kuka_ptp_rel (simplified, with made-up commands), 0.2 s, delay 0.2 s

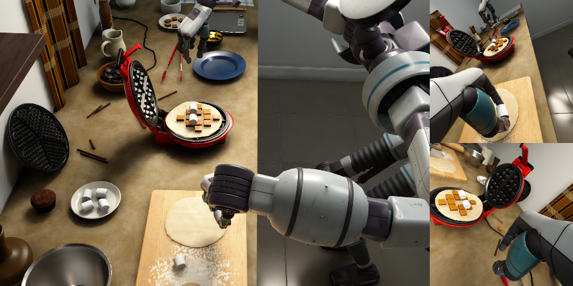R joints 125 59 -68 120 84 -76 27, 680 -169 139, 0 0 -100, 82 57 0, 13, tips 21 34 154, 23 81 155, 8 54 93. L joints -23 101 66 95 128 -78 -60, 654 479 87, 0 1 -100, -28 96 1, 12, tips 22 -36 153, 23 -81 155, 9 -54 91. Torso joints 293. Camera 726 1212 999, -6 -74 -67, -100 9 0

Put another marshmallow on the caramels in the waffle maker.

R: PTP_REL {A1 0.04, A2 -0.02, A3 0.00, A4 0.05, A5 -0.01, A6 -0.04, A7 0.06}
R: GRIP(12.9)
L: PTP_REL {A1 0.34, A2 3.46, A3 -0.35, A4 3.07, A5 1.05, A6 3.04, A7 2.43}
L: GRIP(10.6)
